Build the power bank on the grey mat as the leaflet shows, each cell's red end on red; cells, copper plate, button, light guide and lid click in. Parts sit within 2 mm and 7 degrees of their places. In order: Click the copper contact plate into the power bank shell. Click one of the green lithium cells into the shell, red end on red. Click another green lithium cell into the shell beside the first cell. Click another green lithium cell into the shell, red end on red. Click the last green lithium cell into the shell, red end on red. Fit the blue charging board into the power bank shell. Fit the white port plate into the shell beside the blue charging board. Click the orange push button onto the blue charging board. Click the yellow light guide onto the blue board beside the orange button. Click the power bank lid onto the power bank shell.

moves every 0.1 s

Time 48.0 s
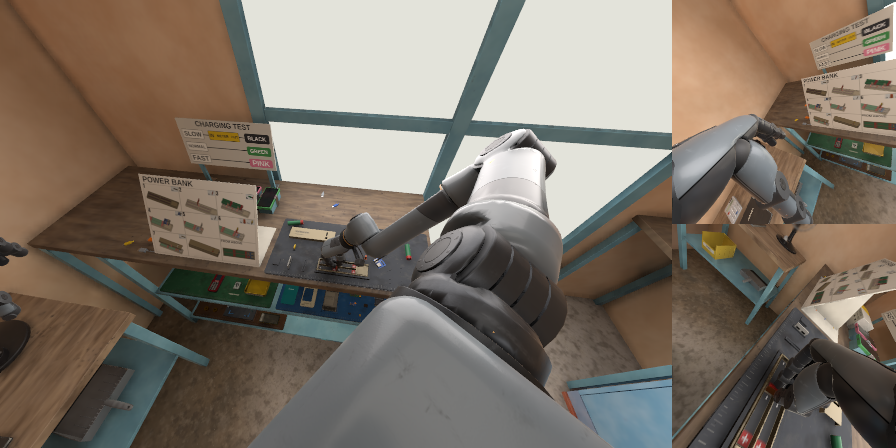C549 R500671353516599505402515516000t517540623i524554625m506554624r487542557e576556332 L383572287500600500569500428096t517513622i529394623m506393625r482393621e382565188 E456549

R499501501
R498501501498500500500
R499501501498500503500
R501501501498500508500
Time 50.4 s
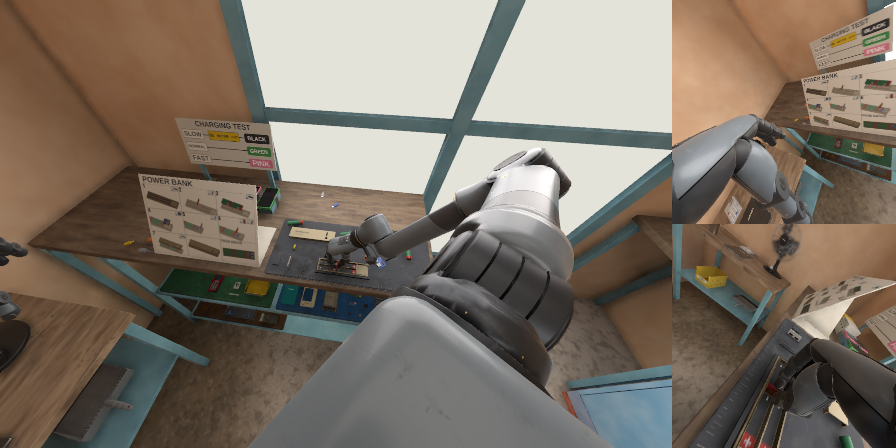C549 R501673353496600498401496515004t517536624i524557625m506557624r486543556e582562326 L383572287500600500569500428096t517513622i529394623m506393625r482393621e382565188 E456549

Rm500502500r500499504
Rt500499500r500499505
Rr500499505
R499497500500500498500r500499505
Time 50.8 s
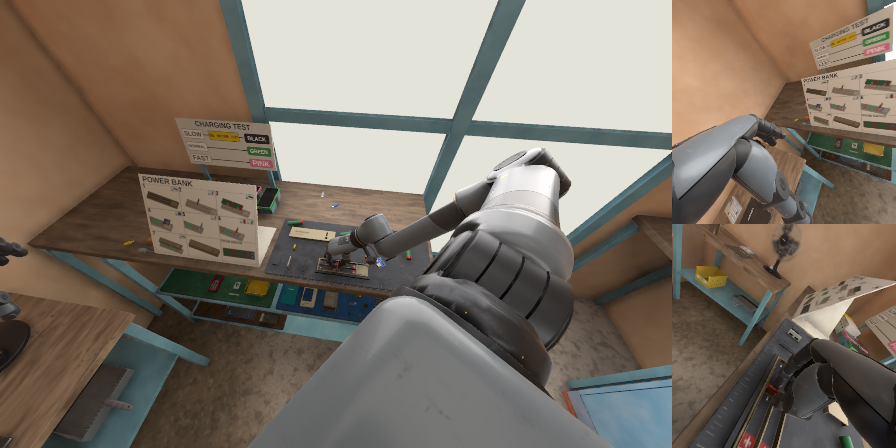C549 R501673353496600498401496515008t517535623i525560625m506559624r487542561e582562326 L383572287500600500569500428096t517513622i529394623m506393625r482393621e382565188 E456549

R498494500499500496500r500499505
R498495499499500493500r500499504
R497498499499500491500
R497499500499500490500
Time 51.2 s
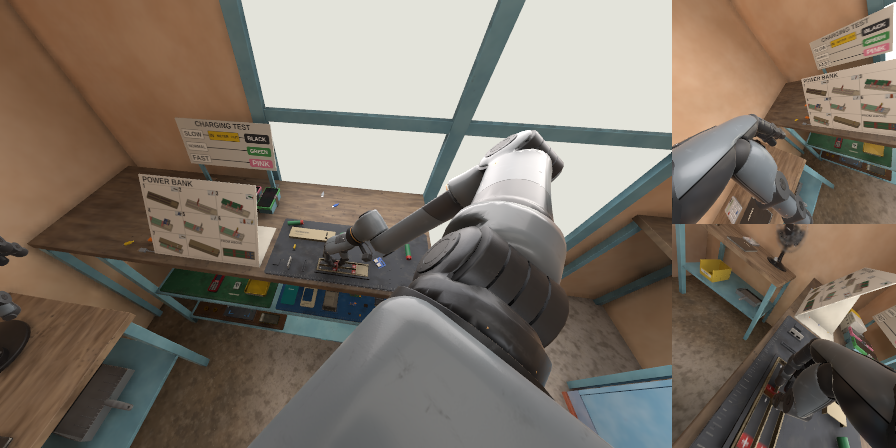C549 R500671353505600497401506515008t517535623i525560625m506559624r487540566e577556332 L383572287500600500569500428096t517513622i529394623m506393625r482393621e382565188 E456549

R498499500499500489500
R498499500499500489500e470480518 Le500501500
R498499500499501489500
R498499501499501489500
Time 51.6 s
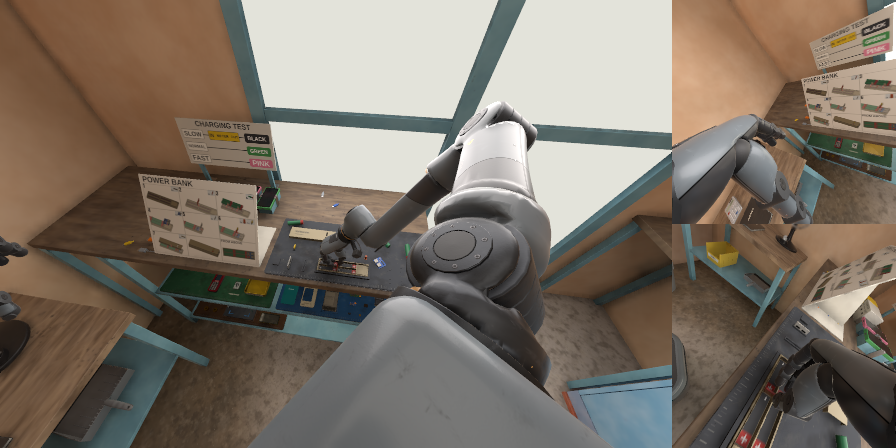C549 R500670353521598495404521516008t517535623i525560625m506559624r487540567e565547339 L383572287500600500569500428096t517513622i529394623m506393625r482393621e382565188 E456549

R498500500499500489500
R498500500499500490500
R498500500500500492500e481494506
R499500500500500495500
